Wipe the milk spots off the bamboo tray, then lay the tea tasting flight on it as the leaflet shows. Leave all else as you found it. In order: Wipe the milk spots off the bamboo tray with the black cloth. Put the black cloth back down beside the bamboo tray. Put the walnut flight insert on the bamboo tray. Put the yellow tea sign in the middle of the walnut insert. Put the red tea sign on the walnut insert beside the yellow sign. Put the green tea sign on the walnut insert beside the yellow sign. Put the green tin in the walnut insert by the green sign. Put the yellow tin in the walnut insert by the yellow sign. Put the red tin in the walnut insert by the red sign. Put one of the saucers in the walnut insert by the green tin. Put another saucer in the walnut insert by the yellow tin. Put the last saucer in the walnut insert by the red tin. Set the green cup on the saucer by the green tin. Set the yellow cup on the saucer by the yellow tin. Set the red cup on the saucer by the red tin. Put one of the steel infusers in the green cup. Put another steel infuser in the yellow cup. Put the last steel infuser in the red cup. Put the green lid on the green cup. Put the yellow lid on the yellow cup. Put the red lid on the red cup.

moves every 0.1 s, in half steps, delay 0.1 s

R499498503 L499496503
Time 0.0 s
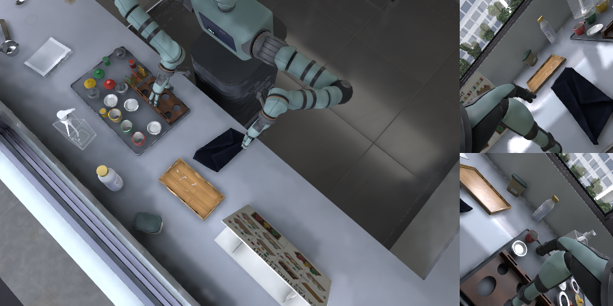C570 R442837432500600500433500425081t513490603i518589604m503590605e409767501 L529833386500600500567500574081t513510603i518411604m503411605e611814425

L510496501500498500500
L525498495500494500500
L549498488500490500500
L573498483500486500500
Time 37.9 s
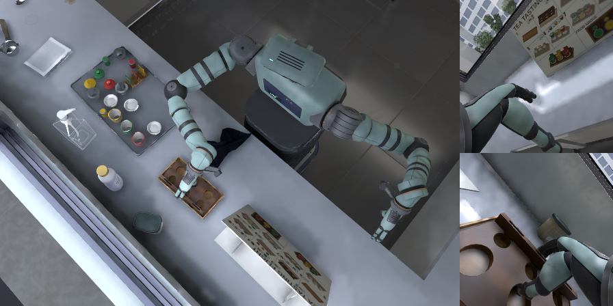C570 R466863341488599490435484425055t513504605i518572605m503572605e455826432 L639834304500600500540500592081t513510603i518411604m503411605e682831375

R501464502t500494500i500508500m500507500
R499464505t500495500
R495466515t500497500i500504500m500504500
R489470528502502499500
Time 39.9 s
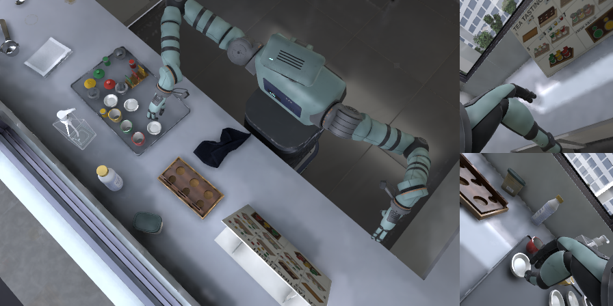C570 R436849416494600495431492428013t513527603i518552604m503554604e458793508 L639834304500600500540500592081t513510603i518411604m503411605e682831375

R461490598502502496500
R463492597e564444529
R462492596503502498500
R460492597503502498500
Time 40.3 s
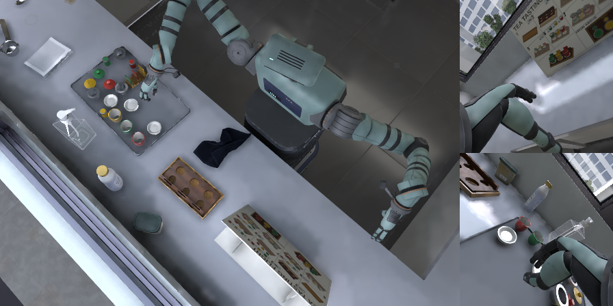C570 R427847440496600497430495428019t513524604i518555605m503555605e473776518 L639834304500600500540500592081t513510603i518411604m503411605e682831375

R461492598502502496500
R461492598
R463492597503502498500
R464492594
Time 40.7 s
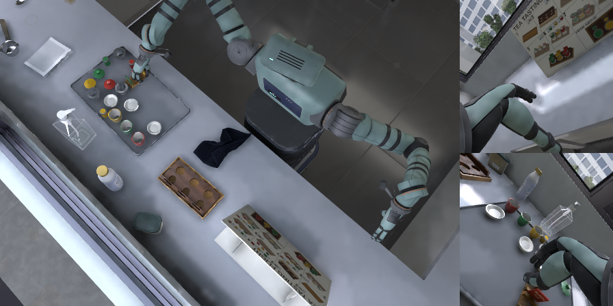C570 R418846461498600498429497430019t513523604i518555605m503555605e483772522 L639834304500600500540500592081t513510603i518411604m503411605e682831375

R469492584503500498500
R474494569
R482496548
R490496530502502499500
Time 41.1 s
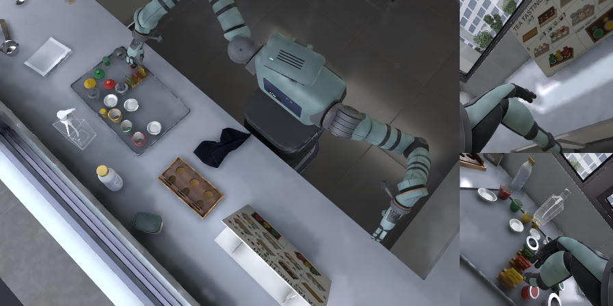C570 R411845478500600499429499430019t513523604i518555605m503555605e487776527 L639834304500600500540500592081t513510603i518411604m503411605e682831374

R496496516
hold
hold
hold
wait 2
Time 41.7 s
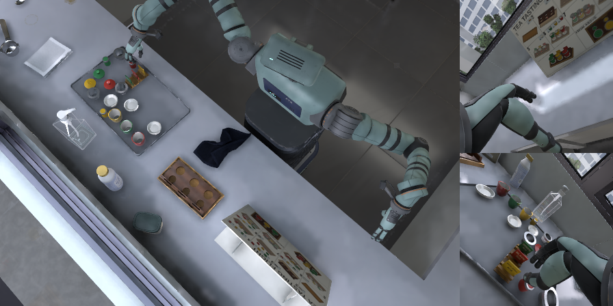C570 R410845480500600500428500430019t513523604i518555605m503555605e487777528 L639834304500600500540500592081t513510603i518411604m503411605e682831374

hold
hold
R502496499
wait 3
R506504494
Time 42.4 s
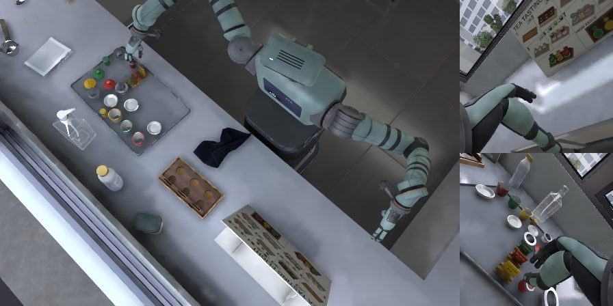C570 R410845480500600500428500430019t513523604i518555605m503555605e487777528 L639834304500600500540500592081t513510603i518411604m503411605e682831374

R510514485500498500500
R511524479
R511532479
R507536489
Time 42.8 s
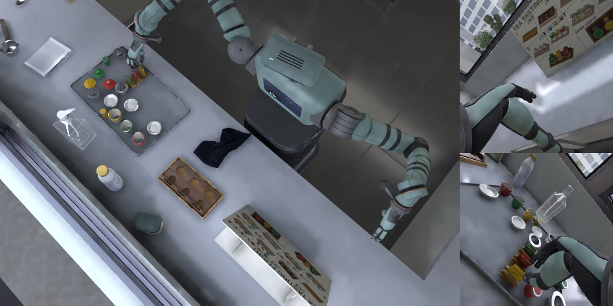C570 R412849476500600500429500430019t513523604i518555605m503555605e486777527 L639834304500600500540500592081t513510603i518411604m503411605e682831374

R503534498t500502500i500498500m500497500
R503526501t500505500i500496500m500496500
R503518501i500496500m500496500
R501508502t500502500i500499500m500499500
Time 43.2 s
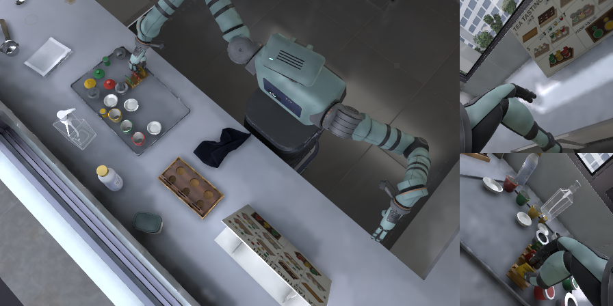C570 R412857475500600500429500430014t513526604i518552605m503552605e483778526 L639833304500600500540500592081t513510603i518411604m503411605e682831375

Rt501507498i500496499m500497499
Rt500501500i500499500m500499500
Rt500504499i500496499m500498499
Rt499498501i500500501m500499500
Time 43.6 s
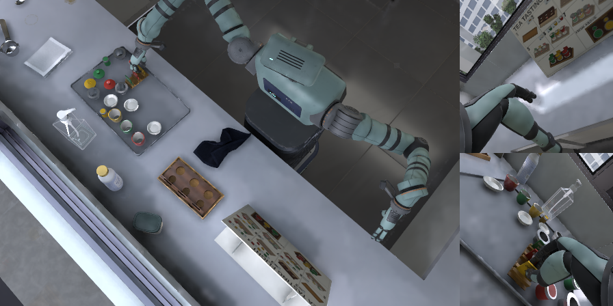C570 R412858475500600500429500430007t513530604i518550605m503550605e482778526 L639834304500600500540500592081t513510603i518411604m503411605e682831375

Rt500502501i500497500m500495500
Ri500497501m500496501
Rt500504500i500495500m500496500
Rt500505500i500495500m500495500
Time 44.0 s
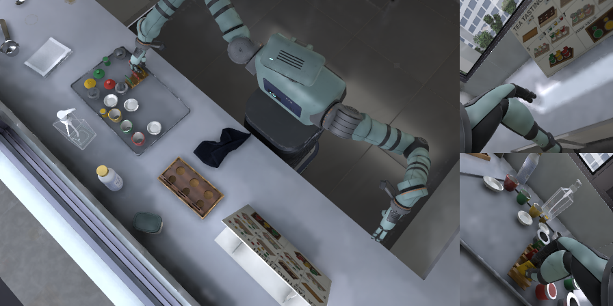C570 R412858475500600500429500430003t513531605i518547606m503546605e482778526 L639834304500600500540500592081t513510603i518411604m503411605e682831375

Rt500504500i500495500
Rt500506498i500496498m500498499
Rt501512495i499493496m501497497
Rt502516493i499492496m501496497
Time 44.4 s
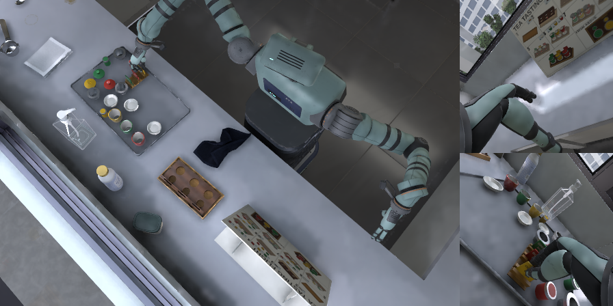C570 R412857475500600500429500430000t513532605i518543606m503544606e482778526 L639834304500600500540500592081t513510603i518411604m503411605e682831375

hold
Rt502516494i499490496m500494498
R503496501t501515495
hold
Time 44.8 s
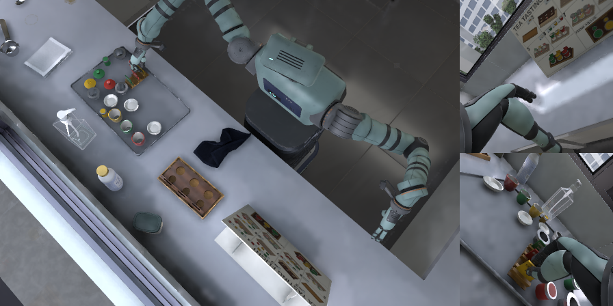C570 R412858475500600500429500430000t513534604i517544606m504545605e482778526 L639833304500600500540500592081t513510603i518411604m503411605e682831375

hold
R501482502
R502466499
R507458484
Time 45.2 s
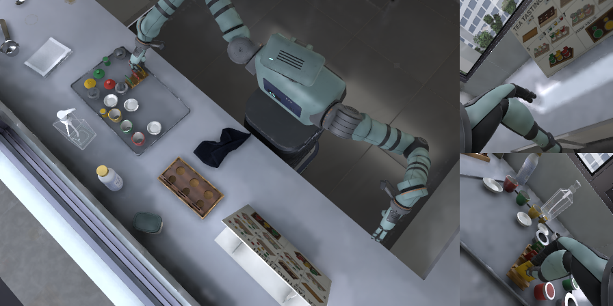C570 R412855475500600500429500430000t512534605i517544606m503544606e483778526 L638834304500600500540500592081t513510603i518411604m503411605e682831375

R513460464501500497500
R521472438501498495500
R528484415501498495500
R532488406501500495500e468502478
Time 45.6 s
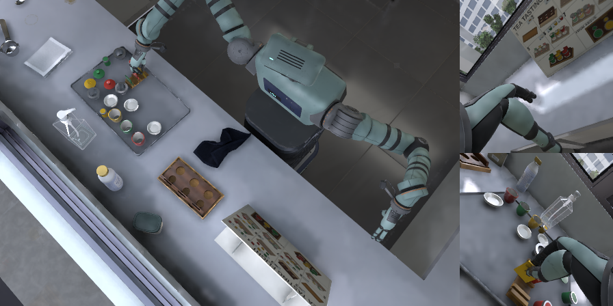C570 R416849465503600501429503429000t512534605i517544606m503544606e483775524 L639834304500600500540500592081t513510603i518411604m503411605e682831375

R532490403500500493500
R532492403500500493500
R532492403500500493500
R532492403500498493500
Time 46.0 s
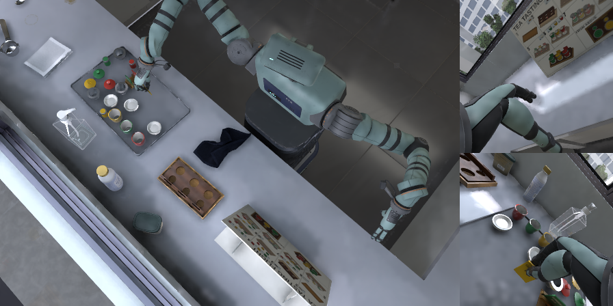C570 R423847443508600503430508429000t512534605i517544606m503544606e474777519 L639834304500600500540500592081t513510603i518411604m503411605e682831375

R532492403499498491500
R532492403499500491500
R532494403500500493500
R532492403500500493500
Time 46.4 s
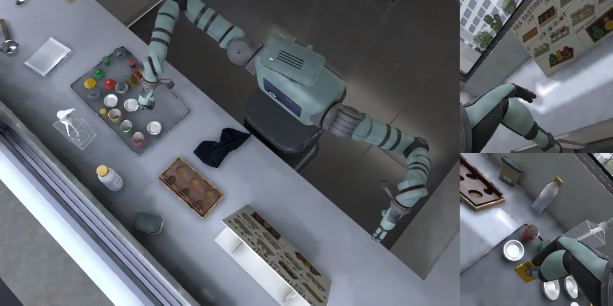C570 R430846422514599504431513429000t512534605i517544606m503544606e460790510 L639834304500600500540500592081t513510603i518411604m503411605e682831375

R532492403500500493500e446556411
R534492405501498495500
R534492405501498495500
R534492405500500493500
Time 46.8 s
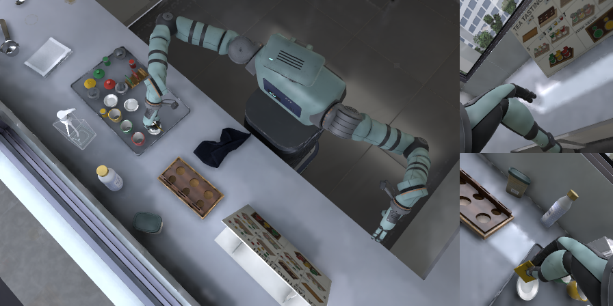C570 R437845400519598505432517429000t512534605i517544606m503544606e448803492 L639834304500600500540500592081t513510603i518411604m503411605e682831375

R532492403500500493500
R532492403500498493500
R534494405500498493500
R532494406501500495500
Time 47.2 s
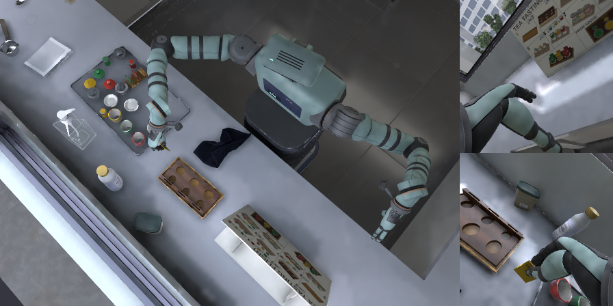C570 R443844381525597507433522429000t512534605i517544606m503544606e444808469 L639834304500600500540500592081t513510603i518411604m503411605e682831375

R532492406500500493500
R532492406500500493500
R532494406499500494500
R531494404499500494500
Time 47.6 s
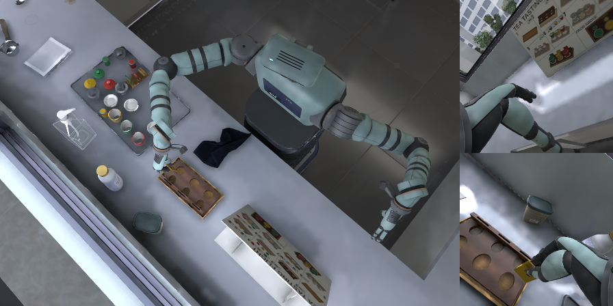C570 R451843359530595509435528429000t512534605i517544606m503544606e447808446 L639834304500600500540500592081t513510603i518411604m503411605e682831375

R528496408499500494500
R524508424500500496500
R517520443498500497500
R509524469
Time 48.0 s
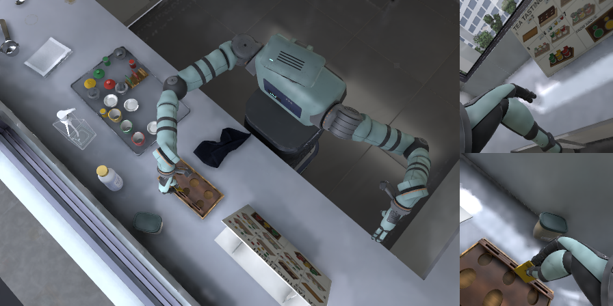C570 R458844337535593511437532429000t512534605i517544606m503544606e457808425 L639834304500600500540500592081t513510603i518411604m503411605e682831375

R502520492497500499500
R497512502
hold
R499498503
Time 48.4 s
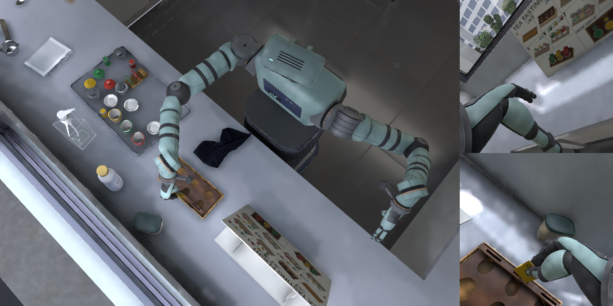C570 R459848334536593510437532429000t512534605i517544606m503544606e460810421 L639834304500600500540500592081t513510603i518411604m503411605e682831375

hold
hold
hold
R499496505
R499496505
